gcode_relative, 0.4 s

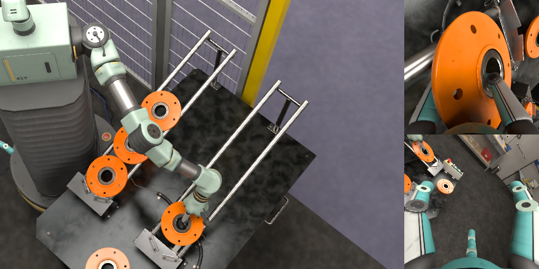R 474 -127 553, 69 53 -49, 68 -71 19, 142, tips 0 -82 147, 71 41 147, -71 41 147. L 576 462 88, 29 -35 -89, 57 -69 45, 14, tips 0 -12 126, 14 -14 150, -6 -12 149. Base. Camera 1169 242 2052, -43 16 -89, 17 98 9

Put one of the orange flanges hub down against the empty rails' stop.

T1 G91 G1 X-0.4 Y0.8 Z0.2
T2 G91 G1 X-0.3 Y0.4 Z-0.1 A0.0 B0.0 C0.0 S11.3
T2 M100 (thumb) 0.0 35.3 19.3
T2 M100 (index) -5.1 8.6 -3.5
T2 M100 (middle) -4.3 13.4 -4.4
